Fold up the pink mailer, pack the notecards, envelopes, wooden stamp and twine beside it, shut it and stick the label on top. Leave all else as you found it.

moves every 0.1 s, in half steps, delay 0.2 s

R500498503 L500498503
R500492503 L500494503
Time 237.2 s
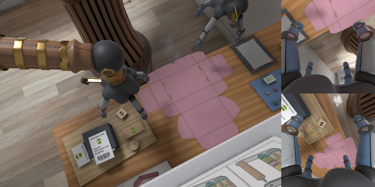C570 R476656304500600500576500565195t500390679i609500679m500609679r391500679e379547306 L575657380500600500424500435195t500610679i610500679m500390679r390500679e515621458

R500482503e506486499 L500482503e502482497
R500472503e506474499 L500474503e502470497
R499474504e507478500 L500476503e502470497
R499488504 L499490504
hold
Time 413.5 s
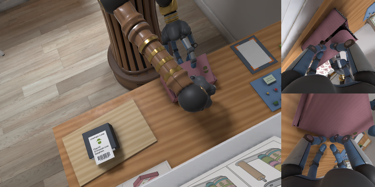C570 R552679314531587539592462512024t500478679i521500678m500522679r478500679e473602373 L539673349530568433591500540032t500522675i515492680m509470678r415500679e552622496

hold
hold
Ri506498502 L503500497513500505500
L503502497526500512500
Ri506498502 L501500496531502516500
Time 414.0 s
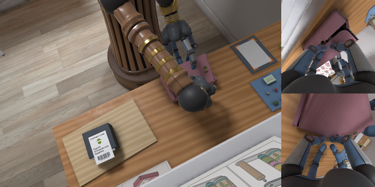C570 R552679314531587539592462512024t500478679i521500679m500522679r478500679e473602373 L539674350529571436591500541031t500522675i514492680m509471678r415500679e551622494

L501500496532502514500
L501500496532500514500
L501502496532500514500
Rt500499500 L501502496532500514500
L501500496531500516500
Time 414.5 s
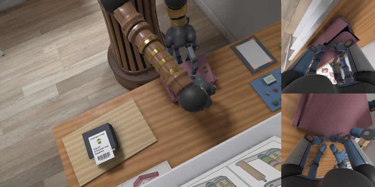C570 R552679314531587539592462512024t500478679i522500679m500522679r478500679e473602373 L539675350518589459591500541031t500522675i514492680m509471678r415500679e546624482

Ri505499503 L500502498531500516500
L500506502530502513500
L500504502519502509500
hold
L500500502r501501500
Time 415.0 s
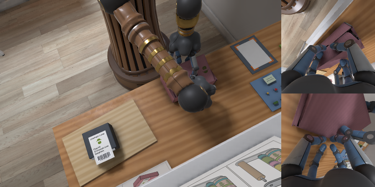C570 R552679314531587539592462511024t500478679i522500679m500522679r478500679e473602373 L538677350506599485592500540032t500523675i514492680m509471678r415500679e540624465

hold
L500500502502500500500r502501500
R499502504i504498501 L496502507506500501500r503501501
Rt500500501 L494504515507500504500
L493510519509500504500r505501501
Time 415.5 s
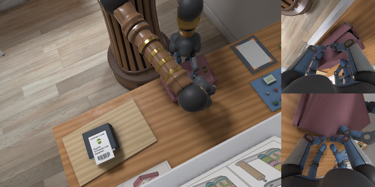C570 R552679315531587539592462511024t500478679i523500680m500522679r478500679e473602373 L538677351506599486592500540033t500523675i514492680m509471678r414500678e539624463

Rt500501500 L494508517509500504500r508500501
Ri500499500 L496490507502500500500r511500501
Ri498500499 L501472496493500496500r512499501
Ri496501498 L510472476r502499500
L518486461r495500499
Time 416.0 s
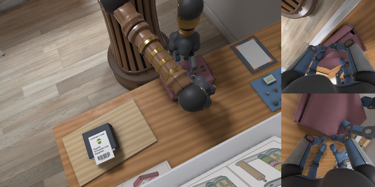C570 R552679315531587539592462511024t500478679i526498680m500522679r478500679e473603373 L537676353504599489592500540033t500523675i514492680m509471678r420501680e539624463

Ri498501499 L518502459502500500500r493500499
Rt500499500 L513510464r494500499
L507518471
L503520478496502501500
L500512484
